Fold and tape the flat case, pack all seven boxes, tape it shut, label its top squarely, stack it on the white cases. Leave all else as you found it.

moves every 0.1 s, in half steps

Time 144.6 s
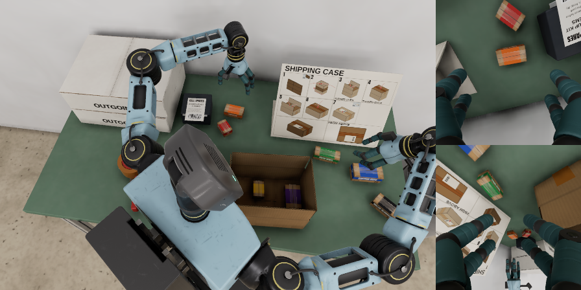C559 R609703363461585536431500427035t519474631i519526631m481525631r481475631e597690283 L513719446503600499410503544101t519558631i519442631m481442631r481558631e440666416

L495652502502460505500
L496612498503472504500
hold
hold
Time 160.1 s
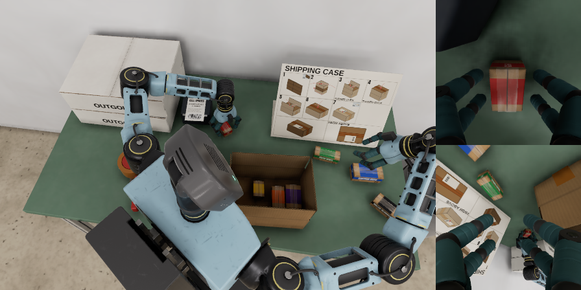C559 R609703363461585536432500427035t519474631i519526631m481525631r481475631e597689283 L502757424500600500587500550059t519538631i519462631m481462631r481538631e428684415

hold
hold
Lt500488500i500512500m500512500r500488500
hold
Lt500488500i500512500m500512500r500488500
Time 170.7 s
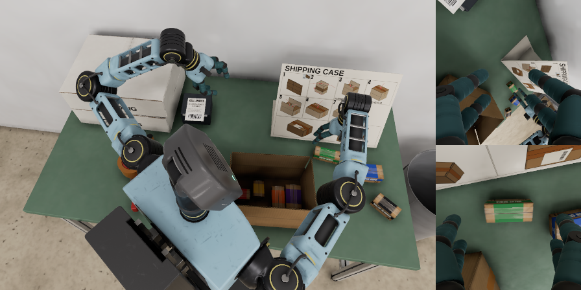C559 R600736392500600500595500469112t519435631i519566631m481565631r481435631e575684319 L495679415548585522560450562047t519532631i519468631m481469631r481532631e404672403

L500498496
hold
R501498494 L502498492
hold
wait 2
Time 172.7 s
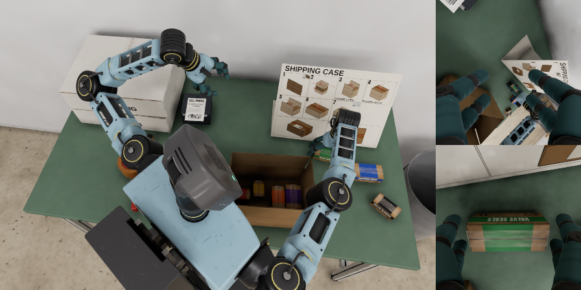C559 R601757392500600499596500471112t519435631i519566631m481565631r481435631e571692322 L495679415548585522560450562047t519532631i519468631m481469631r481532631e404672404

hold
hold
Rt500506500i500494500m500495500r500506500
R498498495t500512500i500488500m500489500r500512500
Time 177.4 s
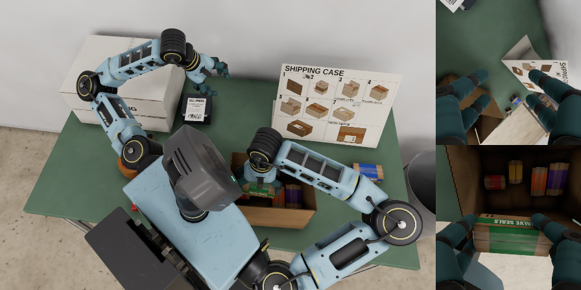C559 R525702337500600500600500492070t519454632i519540633m481558631r481451632e589658296 L495679415548585522560450562047t519532631i519468631m481469631r481532631e404672404

Rt500497500m500487502r500503500
Rt500503500i500502500m500472502r500512500
Rt500514500i500480500m500461500r500528499
Rt500527498i500461495m500446493r500545493
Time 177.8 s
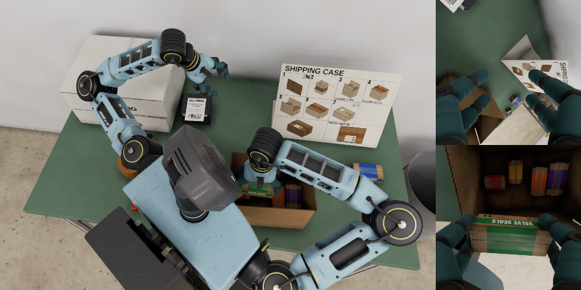C559 R525702337500600500600500492071t519453632i519540633m481555631r481450632e589658296 L495679415548585522560450562047t519532631i519468631m481469631r481532631e404672404

Rt500528497i500464494m500445492r500548492
Rt500524498i500484497m500451495r500542494
Rt500515499i500510501m500462499r500530498
R499512497t500507500i500523501m500473502r500518500
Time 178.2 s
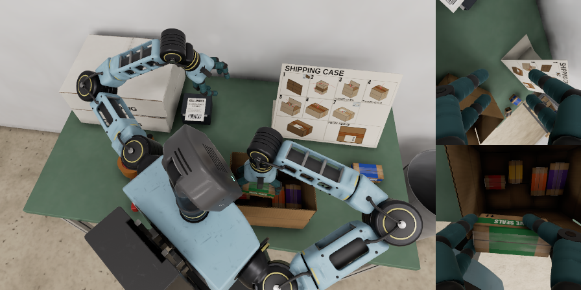C559 R525702337500600500600500492054t519456632i519526632m481558631r481453632e589658296 L495679415548585522560450562047t519532631i519468631m481469631r481532631e404672404

R499544497t499500501i500526501m500482503r500507501
R499578497t499496500i500524500m500486503r500503500
R500598496t500495500i500517499m500489502r500501500
R500606496502498501500t500501500i500503499m500478502r500509500
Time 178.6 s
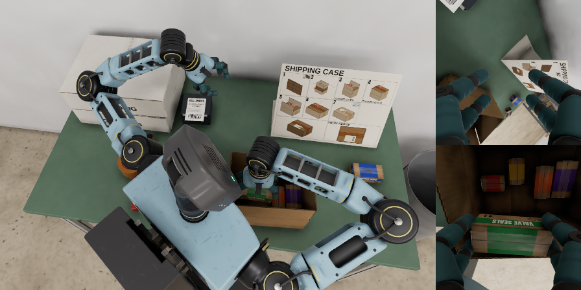C559 R525715337501600499600499492084t519450632i519550633m481556631r481448632e590662298 L495679415548585522560450562047t519532631i519468631m481469631r481532631e404672404

R501610494t500512500i500483500m500466501r500524500
R499610493t500525499i500463497m500452496r500542496
R499610493t500528498i500462495m500447493r500548493
R498610495t500524498i500481497m500453496r500541495
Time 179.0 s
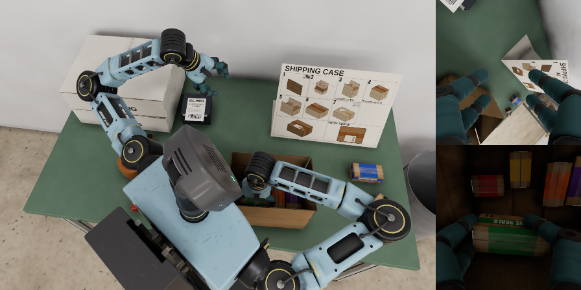C559 R525733336500600500600500493052t519455632i519524632m481557631r481452632e591671299 L495679415548585522560450562047t519532631i519468631m481469631r481532631e404672404

R500608496t500515500i500508501m500462500r500530498e501548507
R500598496t500507500i500523501m500472502r500518500e498544508
R500578496t500502501i500525501m500479503r500510501e499534506
R500560496t500498500i500523500m500483503r500505500e499526502
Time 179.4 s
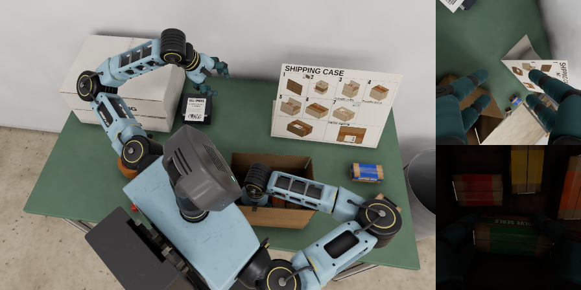C559 R525748336500600500600500493070t519454632i519541633m481558631r481452633e591679300 L496679415548585522560450562047t519532631i519468631m481469631r481532631e404672404

R500548496t500496500i500515499m500487502r500502500
R499538497t500502500i500501499m500474502r500510500
R499524497t500513500i500481499m500462500r500526499
Rt500510501i500486501m500476502r500518501
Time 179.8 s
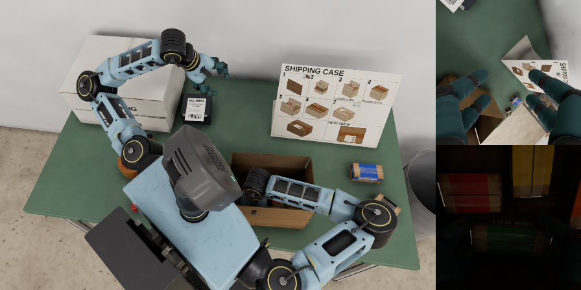C559 R525754336500600500600500493072t519452632i519541633m481555631r481449632e590682301 L495679415548585522560450562047t519532631i519468631m481469631r481532631e404672404

Rt500501500i500501500m500498500r500503500
Rt500497500i500513500m500503500r500498500
Rt500495500i500515500m500505500r500496500
Rt500488500i500517500m500508500r500491500
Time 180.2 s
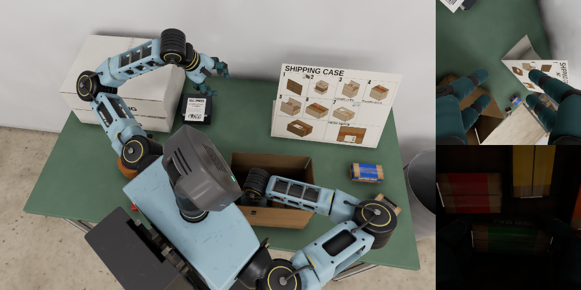C559 R525754336500600500600500493085t519449632i519550633m481560631r481447632e590682301 L495679415548585522560450562047t519532631i519468631m481469631r481532631e404672404

Rt500489500i500514499m500508500r500491500
Rt500492499i500509498m500503500
Ri500505498m500498500
Rt500498499m500496500
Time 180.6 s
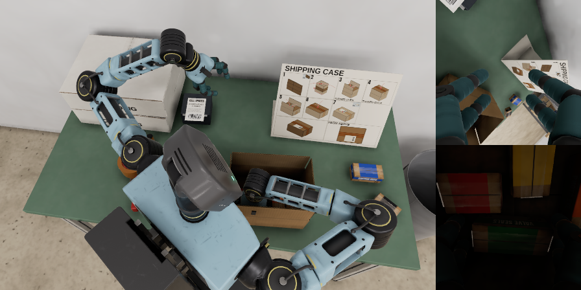C559 R525754336500600500600500493106t519439631i519561632m481563631r481438632e590682301 L495679415548585522560450562047t519532631i519468631m481469631r481532631e404672404

hold
hold
R501454498t500502501i500498501m500498501r500502501
R501406498t500508502i500488503m500489503r500511503
R501370498t500505500i500496500m500495500r500503500
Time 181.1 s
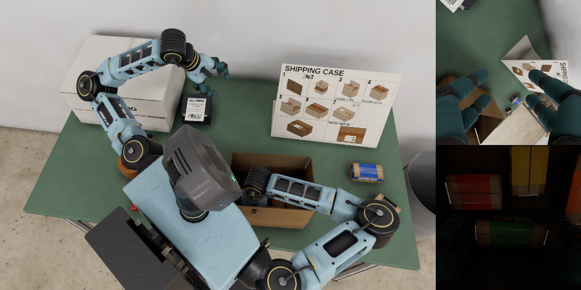C559 R525749336500600500600500493102t519440632i519559632m481560632r481441632e591679300 L496679415548585522560450562047t519532631i519468631m481469631r481532631e404672404

R499358497r500501499
R499354497t500501499i500501498m500500498r500499498
R500352496t500503500i500499499m500498499r500501499
R500352496t500504499i500497499m500496499r500503499
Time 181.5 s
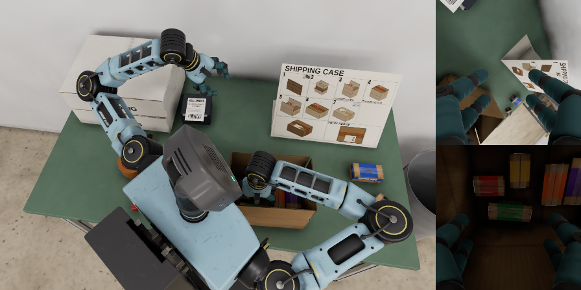C559 R525725336500600501600500493095t519445631i519556631m481555631r481443632e591669298 L495679415548585522560450562047t519532631i519468631m481469631r481532631e404672404

R498352495t500504500i500496500m500495500r500503500e488430489
R497350496t500504500i500496500m500495500r500504500
R497350496t500505500i500495500m500495500r500504500
R497350496t500505500m500495500r500504500
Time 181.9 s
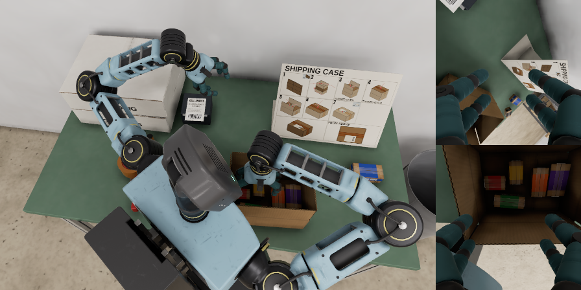C559 R525701336500600501600500493085t519450631i519552631m481550631r481447631e589658296 L495679415548585522560450562047t519532631i519468631m481469631r481532631e404672404

R498358495t500504500i500495500m500496500r500504500e474432489
R498398495i500496500r500504500e480446487
R498442495r500504500
Rt500501500m500497500r500501500
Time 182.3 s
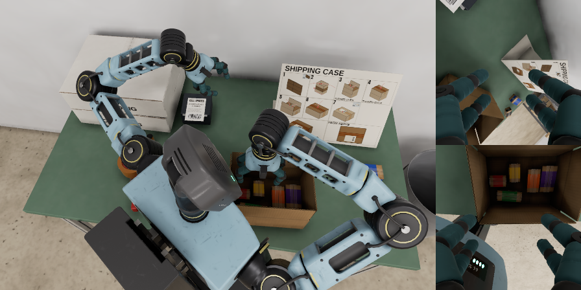C559 R525684336500600501600500493077t519454631i519547631m481547631r481451631e585649294 L495679415548585522560450562047t519532631i519468631m481469631r481532631e404672404

Rt500505500i500493500m500492500r500506500
Rt499500500i500499500m500500501r500502500
Rt500499500m500502500
R502498501502502501500
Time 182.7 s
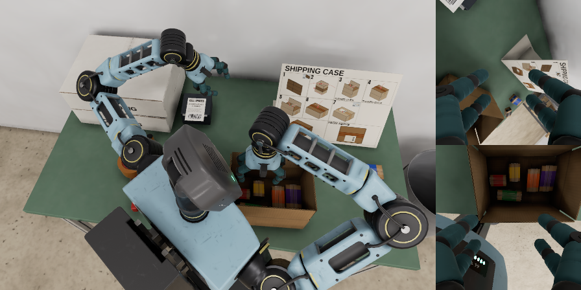C559 R525683336500600500600500493073t518455631i519544631m481544632r481454631e585648294 L496679415548585522560450562047t519532631i519468631m481469631r481532631e404672404

R507498517502510505500t500499500i500502500
R520500551503524511500
R542504592504542518500
R575516632507562522500
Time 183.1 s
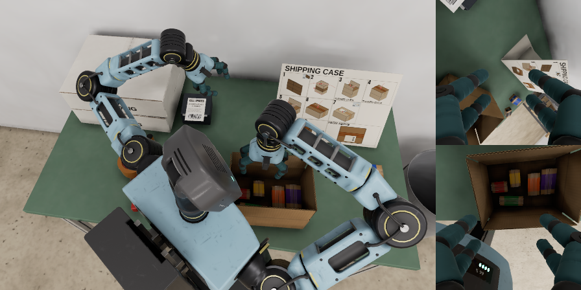C559 R527682343495600501598505482075t518454631i519546631m481546631r481454631e586650295 L495679414548585522560450562047t519532631i519468631m481469631r481532631e404672404

R616534665508582523500
R670564680509598518500
R721598673506612510500
R768634644503620499500
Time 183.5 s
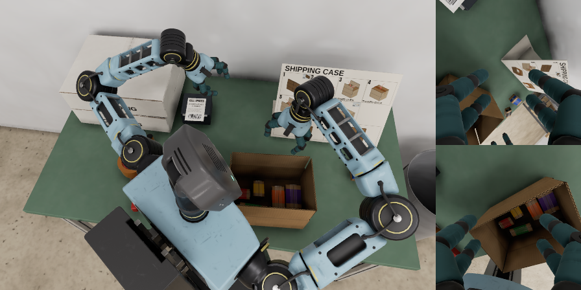C559 R550691371485599508576517438076t518454631i519546631m481546631r481454631e587658299 L495679415548585522560450562047t519532631i519468631m481469631r481532631e404672404

R799660597499620486500
R810672542495616475500
R800668489491604466500
R768648447487590461500
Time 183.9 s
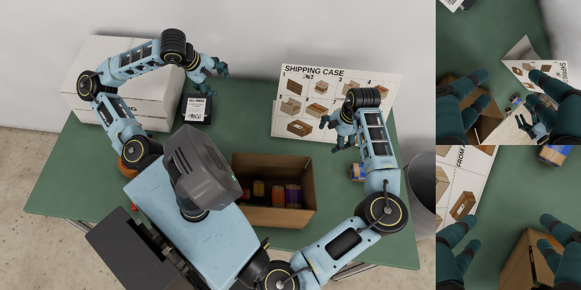C559 R598717384499600509524509403076t518454631i519546631m481546631r481454631e589669302 L496679415548585522560450562047t519532631i519468631m481469631r481532631e404672404

R722618427486572463500
R664584428487552468500
R605550447492532476500
R554524467
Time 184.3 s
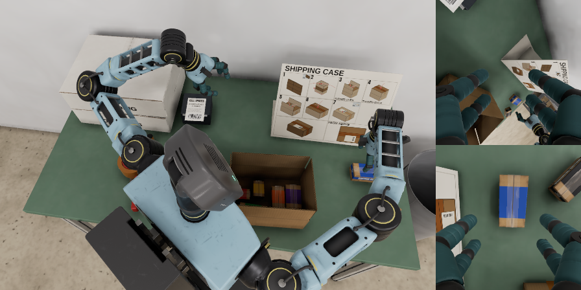C559 R628733373517599499492500400076t518454631i519546631m481546631r481454631e589675303 L496679414548585522560450562047t519532631i519468631m481469631r481532631e404672404

R522510484
R506502492500504496500
R502500496
hold
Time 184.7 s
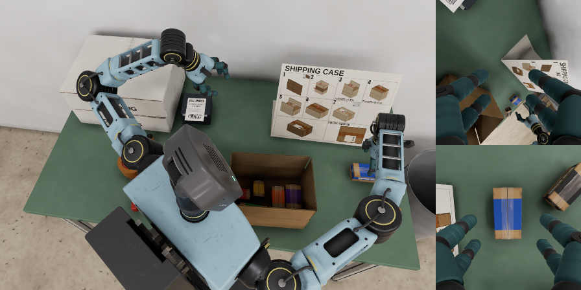C559 R631734371521598498489500401076t518454631i519546631m481546631r481454631e590676302 L496679414548585522560450562047t519532631i519468631m481469631r481532631e404672404

R501500498500500500500
R504520497
R510550498
R514572499
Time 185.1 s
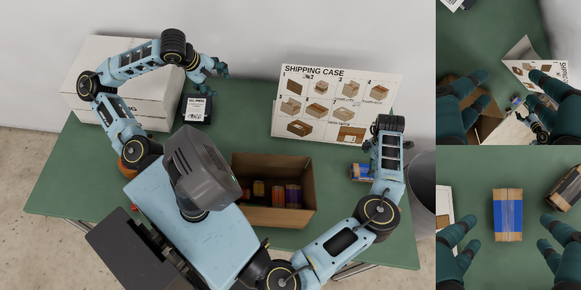C559 R632737372520598498489500401076t518454631i519546631m481546631r481454631e589677303 L495679414548585522560450562047t519532631i519468631m481469631r481532631e404672404

R514578499
R510570498
R505560498
R502552496
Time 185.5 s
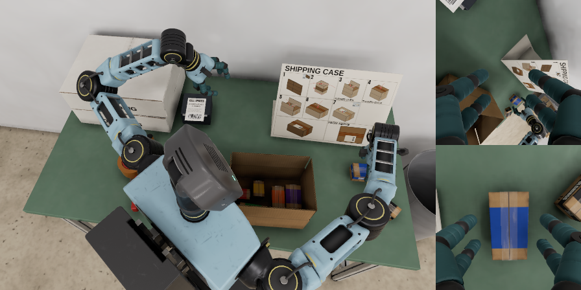C559 R634749372520598497489500401076t518454631i519546631m481546631r481454631e587683306 L496679415548585522560450562047t519532631i519468631m481469631r481532631e404672404

R499546497
R499532497
R499518497
hold
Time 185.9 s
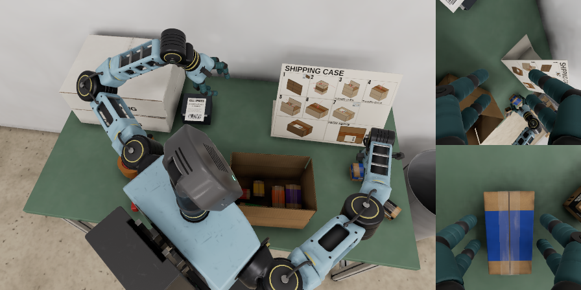C559 R634755372520598497489500401076t518454631i519546631m481546631r481454631e586687307 L496679415548585522560450562047t519532631i519468631m481469631r481532631e404672404

hold
Rt500502500i500498500m500498500r500502500
Rt500512500i500488500m500488500r500511500
hold
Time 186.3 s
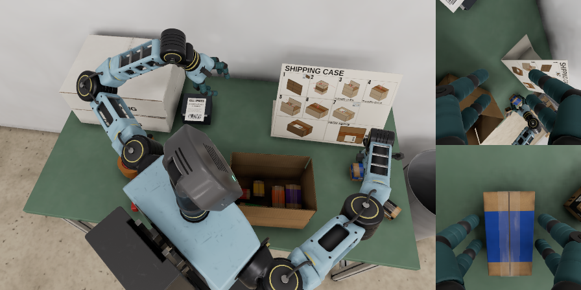C559 R634755372521598498489500401064t518460631i519541631m481541631r481459631e586687307 L496679415548585522560450562047t519532631i519468631m481469631r481532631e404672404

Rt500512500i500488500m500488500r500511500
Rt500501500i500497500m500497500r500503500
Rt500508498i500487498m500487498r500513498
Rt500519495i500471492m500471492r500528492
Rt500530490i500457482m500457483r500542483
Rt500528491
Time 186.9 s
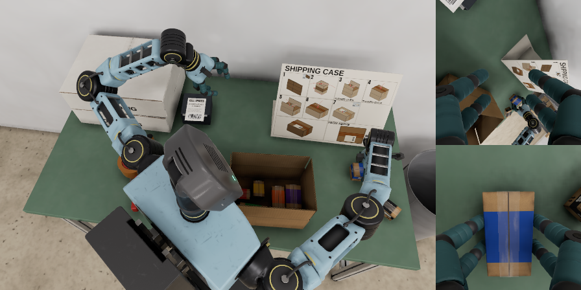C559 R634756372520598498489500401049t518468630i519533631m481533631r481468631e586687307 L496679415548585522560450562047t519532631i519468631m481469631r481532631e404672404

Ri500458483
Rt500526492i500459484m500459484r500538485
Ri500460484m500460484
hold
hold
Rt500525493m500461485r500537486
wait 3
R499444497
R499390497500496500500
R498348495499484502500
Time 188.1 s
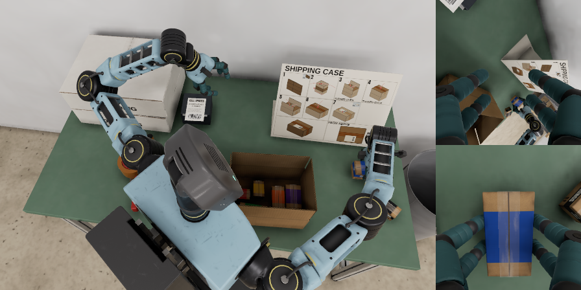C559 R634749372521598498489500401049t518468630i519533631m481533631r481468631e587683306 L496679415548585522560450562047t519532631i519468631m481469631r481532631e404672404

R497334494498470504500
R497330494497456505500
R494330494497444505500i500461485
R474338489496438507500
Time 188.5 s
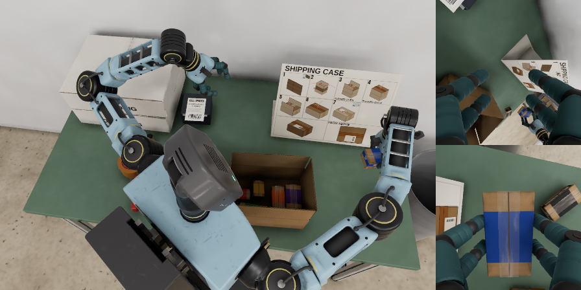C559 R634722372519598501510499401049t518468630i519533631m481533631r481468631e589671303 L496679414548585522560450562047t519532631i519468631m481469631r481532631e404672404

R448352479499436506500
R408390465499434506500
R377428451500434504500
R354464443500434504500
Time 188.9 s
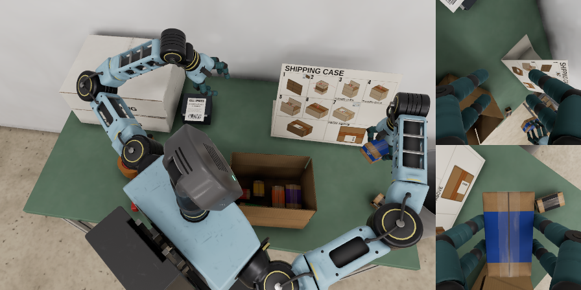C559 R622703368515599507545499411049t518468630i519533631m481533631r481468631e592663292 L496679415548585522560450562047t519532631i519468631m481469631r481532631e404672404

R344482440500434504500
R339492440500434504500
R339496440500434504500
R339498440501434503500
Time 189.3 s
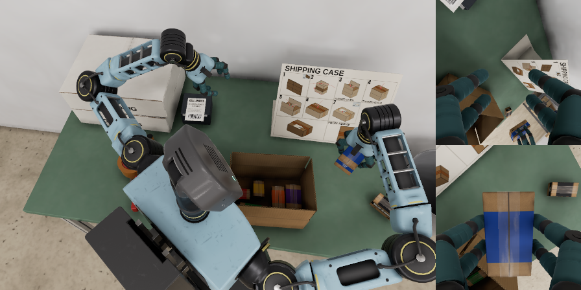C559 R597701359511599512574500433049t518468630i519533631m481533631r481468631e596663278 L496679414548585522560450562047t519532631i519468631m481469631r481532631e404672404

R339498440502434501500
R338498439502434501500
R338498439503434499500e500494482
R339498440504434500500e497488494
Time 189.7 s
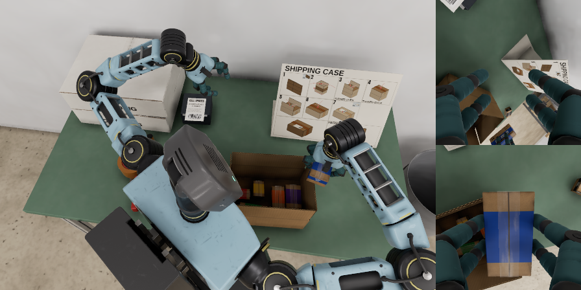C559 R571701351507598518593500463049t518468630i519533631m481533631r481468631e597663272 L496679414548585522560450562047t519532631i519468631m481469631r481532631e404672404

R347500442504436500500
R390500456503454499500
R437500474
R475500487499488502500
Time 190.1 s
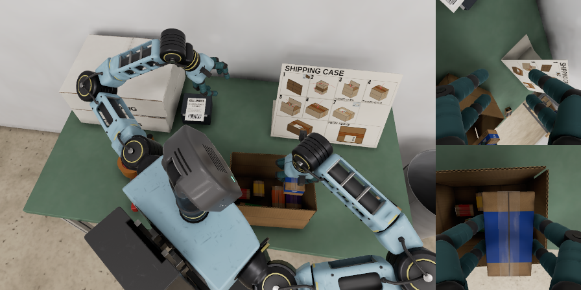C559 R551701344503598521600499490049t518468630i519533631m481533631r481468631e596661273 L495679414548585522560450562047t519532631i519468631m481469631r481532631e404672404

hold
hold
hold
R496546498
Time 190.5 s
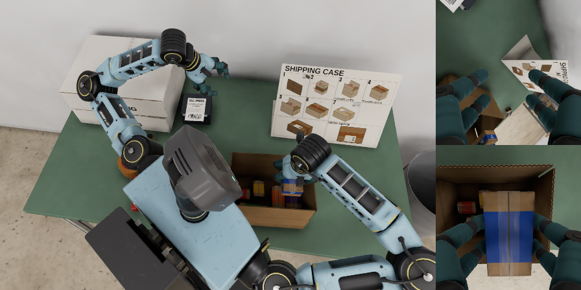C559 R551701343502598521600500492049t518468630i519533631m481533631r481468631e596661273 L496679415548585522560450562047t519532631i519468631m481469631r481532631e404672404

R498594499
R499632497
R499644497501500503500e510558498
R497648494
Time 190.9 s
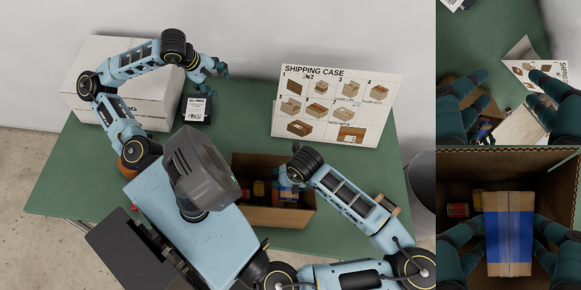C559 R551718344501598520600500492049t518468630i519533631m481533631r481468631e598669273 L496679415548585522560450562047t519532631i519468631m481469631r481532631e404672404

R497644494
R497618494
R497588494
R498562495
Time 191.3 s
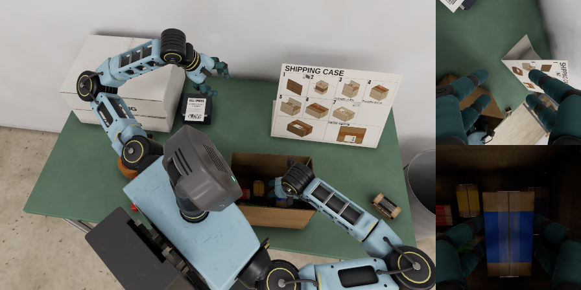C559 R550739343501598520600501492049t518468630i519533631m481533631r481468631e599677274 L496679414548585522560450562047t519532631i519468631m481469631r481532631e404672404

R497548496
R499530497
R499518497t500519496i500469491m500470491r500528492
Rt500506499i500489498m500489498r500510498
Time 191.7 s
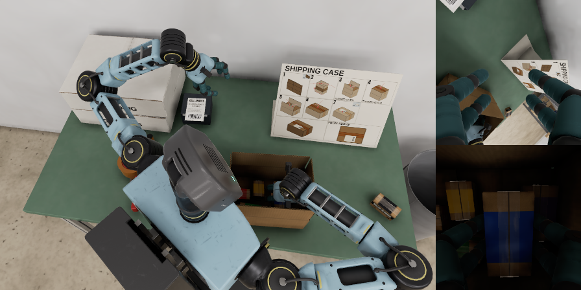C559 R550745343501598521600501492049t518468630i519533631m481534631r481468631e599681274 L496679415548585522560450562047t519532631i519468631m481469631r481532631e404672404

Rt500499500i500501500m500501500r500499500
Rt500497500i500503500m500503500r500497500
Rt500495500i500505500m500505500r500495500
Rt500494500i500506500m500506500r500493500
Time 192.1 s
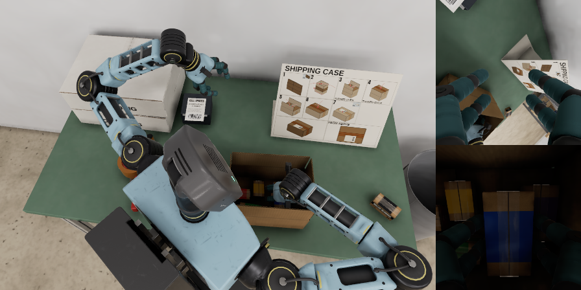C559 R550745343501598521600501492056t518464630i519537631m481537631r481465631e599681274 L496679414548585522560450562047t519532631i519468631m481469631r481532631e404672404

Ri500504500m500504500r500495500
Rm500502500
Rt500499501r500499500
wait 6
R500500500
hold
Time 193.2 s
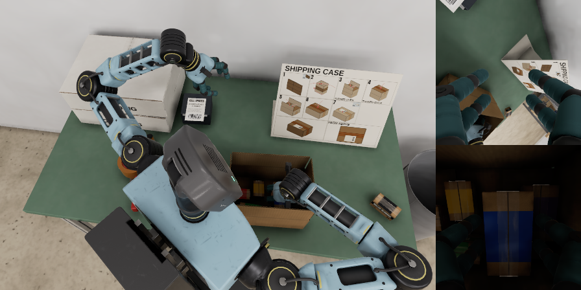C559 R550745343501598521600501492064t518460631i519540631m481540631r481460631e599681274 L496679414548585522560450562047t519532631i519468631m481469631r481532631e404672404

hold
hold
hold
R499454497
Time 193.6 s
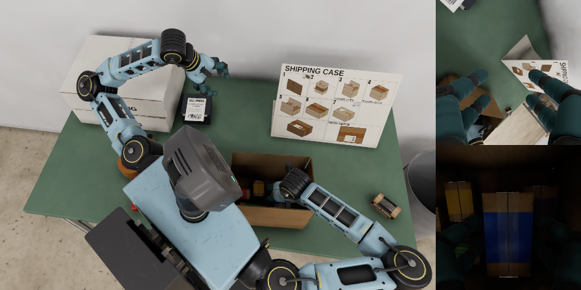C559 R550745343501598521600501492064t518460631i519540631m481540631r481460631e599681274 L496679414548585522560450562047t519532631i519468631m481469631r481532631e404672404

R499406497
R501370498e497438492
R499358497
R499354497
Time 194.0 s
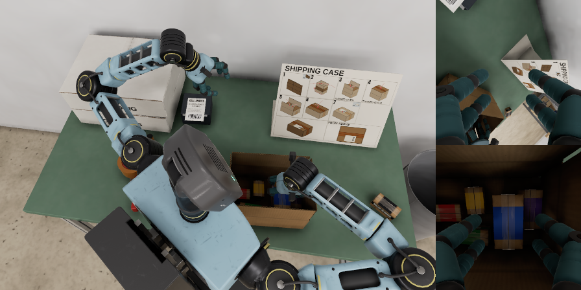C559 R550726343501598521600501492064t518460631i519540631m481540631r481460631e599673273 L496679414548585522560450562047t519532631i519468631m481469631r481532631e404672404

R499352497
R499350497
R497358496
R497396496
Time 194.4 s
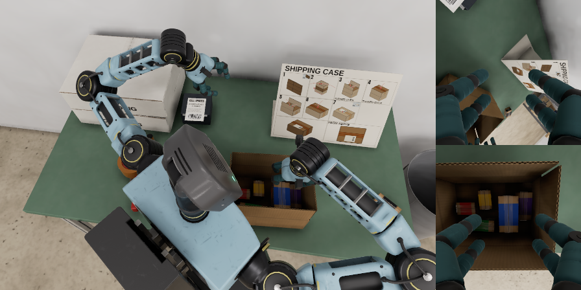C559 R550702343501598521600501492064t518460631i519540631m481540631r481460631e597663273 L496679415548585522560450562047t519532631i519468631m481469631r481532631e404672404

hold
R499476497
hold
hold
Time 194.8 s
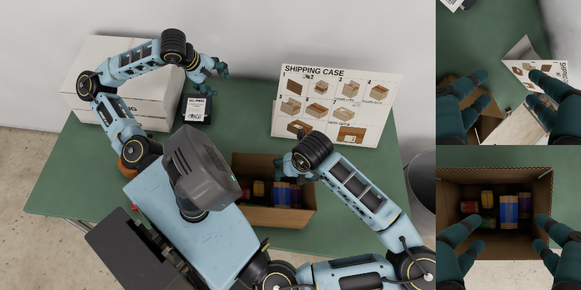C559 R550698343501598521600501492064t518460631i519540631m481540631r481460631e596661273 L496679415548585522560450562047t519532631i519468631m481469631r481532631e404672404

hold
R500498500500502500500
R513498509500512504500
R535500528499532511500
R567504549499558520500
